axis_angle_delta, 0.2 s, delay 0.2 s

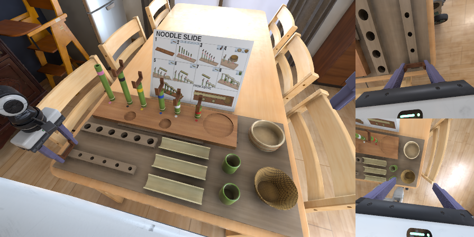R 409 -285 1074, 0 0 -100, 0 -100 0, 128. L 303 479 748, 0 0 -100, -100 1 0, 65. Base. Head 14 52. Camera 143 18 1280, 60 15 -79, 24 -97 0

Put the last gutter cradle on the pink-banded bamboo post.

right position: 0.0 0.0 0.0
left position: 0.8 -0.1 3.2; rotation: -0.02 -0.69 -0.73 0.1; gripper: 5.5
base: 0.0 0.0 0.0
head: 0.1 -0.1
